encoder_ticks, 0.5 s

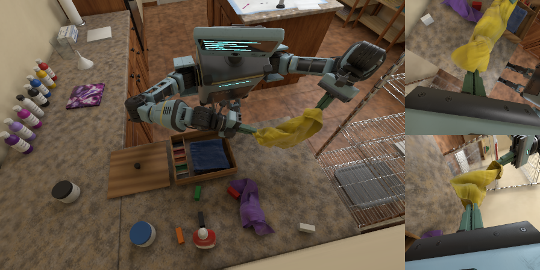R joints 135 48 -86 108 127 -33 -113, 530 -43 1150, 25 91 -34, 10 32 94, 2. L joints 139 41 -63 83 111 -106 -16, 524 207 1200, 14 -39 -91, -94 -33 0, 2. Torso joints 362. Base. Camera 932 -287 1763, -57 7 -82, 19 98 -5
3582,2599,1067,3277,3492,1671,757,2,3625,2515,1327,2998,3311,845,1863,2,362,0,0,2048

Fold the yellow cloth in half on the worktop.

3566,2615,1088,3272,3509,1646,730,0,3621,2523,1332,2994,3314,841,1845,0,362,0,0,2048
